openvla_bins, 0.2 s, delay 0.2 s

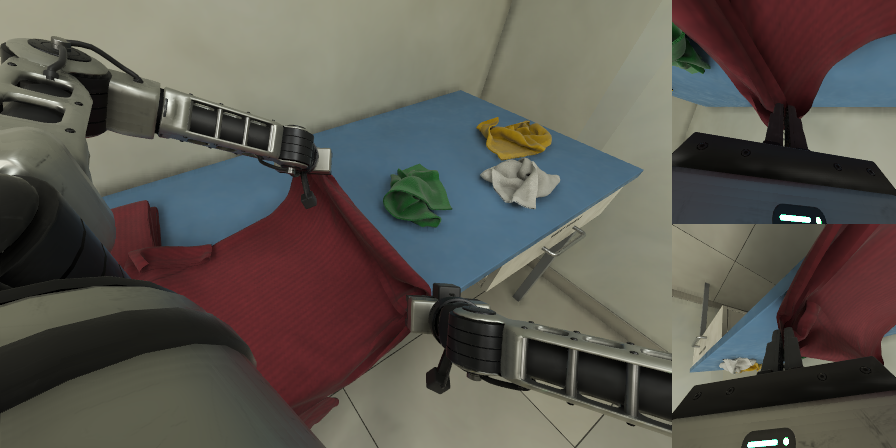R 168 142 550, 5 6 100, -100 -5 5, 4. L -60 -129 713, 5 -1 100, -100 -5 5, 5. Base. Head 42 45. Camera 1364, 0 -71 -71

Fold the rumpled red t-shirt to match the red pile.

128 128 128 128 128 128 0 128 128 128 128 128 128 7 128 128 128 128 128
